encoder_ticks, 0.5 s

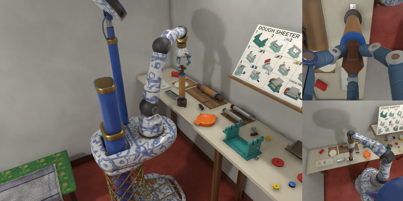R joints -17 16 26 83 -7 82 -111, 416 273 296, 0 0 -100, -90 43 0, 22, tips 0 -19 146, 17 9 146, -17 10 146. Torso joints 479. Base. Camera -307 -1069 945, 29 81 -51, 92 -38 -7
1855,2233,2347,2990,1966,2984,786,22,0,-19,146,17,9,146,-17,10,146,479,0,0,2048

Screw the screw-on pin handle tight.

1785,2228,2255,2987,1994,2986,1451,6,0,-10,142,5,3,140,-6,3,140,479,0,0,2048
